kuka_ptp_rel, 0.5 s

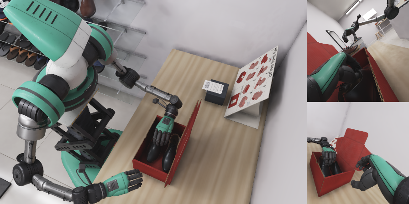R joints 1 37 19 114 97 -64 -34, 468 -253 974, 26 58 -77, 68 46 57, 45, tips 14 17 125, 21 77 125, 4 77 126, -13 77 122, -27 79 109. L joints 30 12 -18 84 85 -80 -72, 477 -9 858, -2 -55 -84, 2 84 -55, 1, tips 15 -40 123, 21 -56 125, 5 -54 124, -12 -51 122, -27 -53 109. Torso joints 252. Base. Camera 685 -552 1952, -24 56 -80, 92 40 1

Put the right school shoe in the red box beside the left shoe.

R: PTP_REL {A1 0.12, A2 0.04, A3 -0.04, A4 -0.10, A5 0.02, A6 -0.02, A7 0.01}
L: PTP_REL {A1 0.11, A2 1.00, A3 -1.57, A4 -1.46, A5 1.43, A6 1.53, A7 -1.61}
L: GRIP(0.0)
L: SET_middle({middle_x 0.2, middle_y 1.1, middle_z -0.7})
